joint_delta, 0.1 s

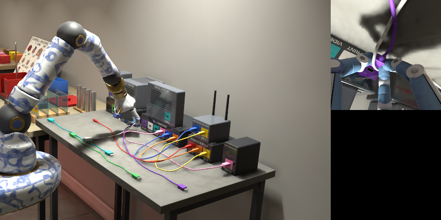R joints 8 31 29 104 -47 26 -40, 621 126 44, 48 4 -87, -7 100 1, 8, tips 0 -27 145, 2 1 145, -7 1 147. Torso joints 414. Base. Camera -424 -1419 653, 59 75 -28, 80 -60 6

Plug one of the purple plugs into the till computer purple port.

R509515517476513528467519t500524489i472484474m534483469 B500500500
